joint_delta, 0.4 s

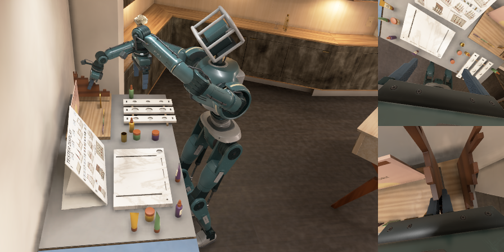R joints 101 60 -120 65 96 -53 20, 587 -518 104, 37 -9 -93, -26 -97 0, 8. L joints 124 15 -86 64 116 -115 56, 467 81 451, 0 0 -100, 0 -100 0, 110. Torso joints 438. Base. Camera 906 1379 1188, -39 -72 -58, -90 41 10

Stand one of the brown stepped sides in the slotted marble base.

R648564475686432394619492
